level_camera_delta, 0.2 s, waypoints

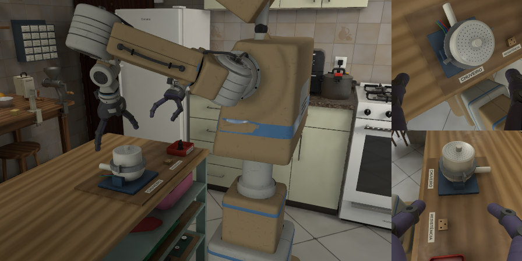R -132 362 1254, -39 61 -68, -87 0 50, 84, tips 0 -51 146, 0 50 146. L -251 350 983, -2 93 37, 69 -26 68, 126, tips 0 75 146, 0 -74 147. Base. Camera 562, 0 32 95, 100 0 0

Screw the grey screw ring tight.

R500500500500500500501t500500500i500500500 L497491462519489494500t500500500i500500500 B500500500
